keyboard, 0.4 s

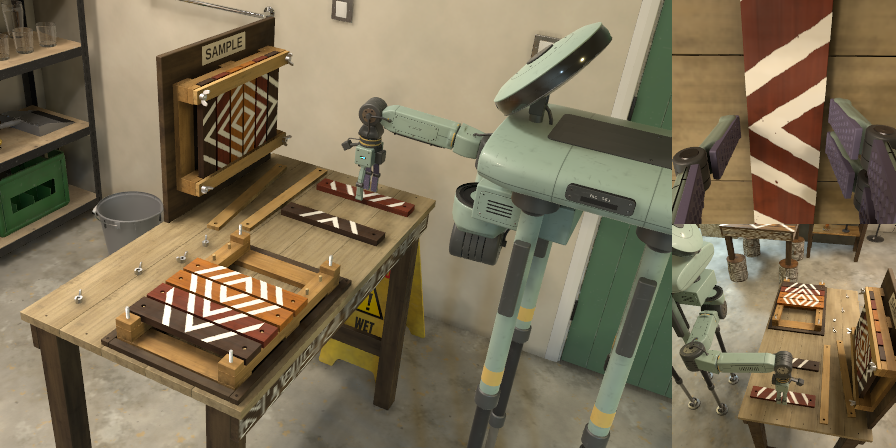R 158 972 1934, 0 100 0, 46 0 89, 64. Base. Camera 1006, 4 49 87, 100 -7 0

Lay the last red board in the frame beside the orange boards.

> d1 f2
